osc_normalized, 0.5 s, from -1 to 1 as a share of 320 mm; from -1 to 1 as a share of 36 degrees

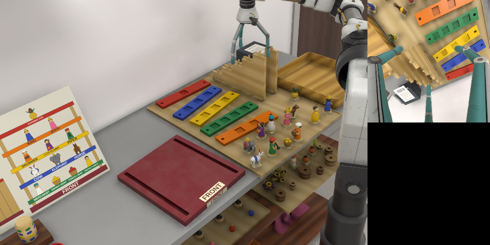R 434 -537 235, 0 0 -100, 100 2 0, 157, tips 0 -84 199, 74 42 199, -73 42 199. Base. Camera 101 1021 1028, 31 -76 -57, -94 -32 -9

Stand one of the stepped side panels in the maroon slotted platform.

[0.000, -0.001, -0.200, 0.002, 0.001, -0.014, -0.80, 0.000, 0.000, 0.000, 0.000, 0.000, 0.000, 0.000, 0.000, 0.000, 0.000, 0.000, 0.000]
